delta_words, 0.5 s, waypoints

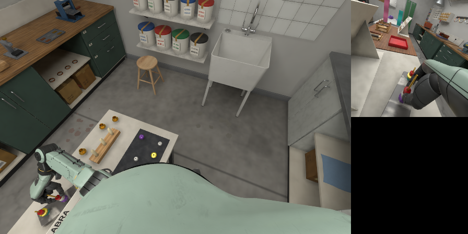R -586 856 107, 18 96 -20, -75 0 -66, 8, tips 20 36 148, 22 74 150, 8 53 80, -13 50 72. Base. Camera 953, 0 83 56, 100 0 0

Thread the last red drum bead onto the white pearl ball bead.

R down 2 tipaway 0 open 3t500498500i500502500m500500500r500499501 B500500500
